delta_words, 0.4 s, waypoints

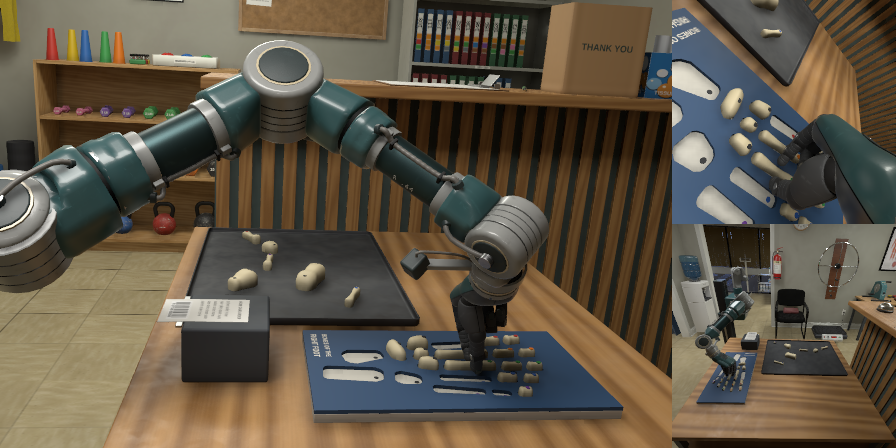R 204 380 782, 14 99 0, -7 2 100, 6, tips 15 32 125, 15 62 126, 6 44 66, -10 41 59, -22 40 54. Base. Camera 413, 1 26 97, 100 -6 0

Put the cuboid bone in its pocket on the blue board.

R left 6 up 32 away 11 tipaway 0 open 3t501495500i500503499m500498504r500500502l501498503 B500500500
